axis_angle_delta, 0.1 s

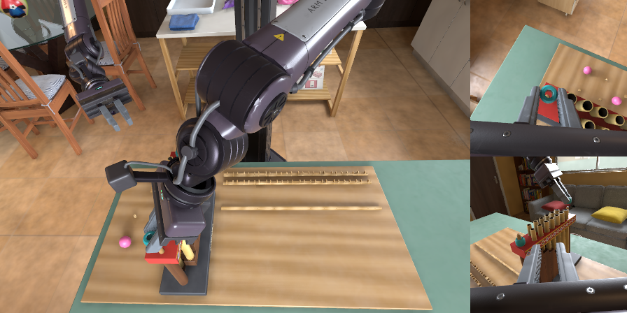R 528 -115 287, 50 85 -17, 86 -50 0, 20. L 735 109 281, 38 -44 -81, -77 -64 0, 23. Base. Camera 831 310 662, -59 -28 -76, -37 93 -5

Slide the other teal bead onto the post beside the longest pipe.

right position: 0.0 0.0 0.0
left position: -0.2 0.1 0.0; gripper: 1.7
base: 0.0 0.0 0.0
